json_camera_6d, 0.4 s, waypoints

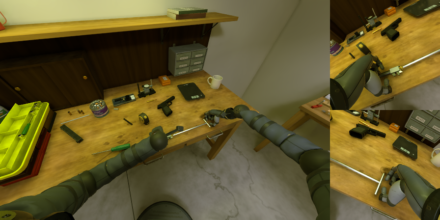R 286 85 777, -24 74 62, -39 -66 64, 11, tips 18 29 106, 18 65 108, 7 43 74, -10 40 65, -22 39 59. L -8 164 676, 22 61 76, 39 66 -64, 18, tips 17 -24 106, 17 -71 108, 6 -43 74, -10 -40 66, -21 -39 59. Head 3 46. Camera 614, 0 -69 -72
{"right": {"position": [0.286, 0.085, 0.777], "rotation": [-0.889, 0.086, -0.451, -0.389, -0.662, 0.641], "gripper": 0.011, "thumb": [0.018, 0.029, 0.106], "index": [0.018, 0.065, 0.108], "middle": [0.007, 0.043, 0.074], "ring": [-0.010, 0.040, 0.065], "little": [-0.022, 0.039, 0.059]}, "left": {"position": [-0.008, 0.164, 0.676], "rotation": [0.892, -0.442, 0.092, 0.392, 0.657, -0.644], "gripper": 0.018, "thumb": [0.017, -0.024, 0.106], "index": [0.017, -0.071, 0.108], "middle": [0.006, -0.043, 0.074], "ring": [-0.010, -0.040, 0.066], "little": [-0.021, -0.039, 0.059]}, "head": [0.054, 0.804]}

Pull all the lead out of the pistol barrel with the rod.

{"right": {"position": [0.287, 0.087, 0.779], "rotation": [-0.887, 0.089, -0.453, -0.393, -0.660, 0.640], "gripper": 0.012, "thumb": [0.018, 0.029, 0.106], "index": [0.017, 0.064, 0.108], "middle": [0.007, 0.043, 0.074], "ring": [-0.010, 0.040, 0.066], "little": [-0.021, 0.039, 0.060]}, "left": {"position": [-0.008, 0.165, 0.677], "rotation": [0.893, -0.440, 0.091, 0.390, 0.657, -0.645], "gripper": 0.017, "thumb": [0.017, -0.026, 0.106], "index": [0.017, -0.068, 0.108], "middle": [0.006, -0.043, 0.074], "ring": [-0.010, -0.040, 0.066], "little": [-0.021, -0.040, 0.058]}, "head": [0.055, 0.804]}
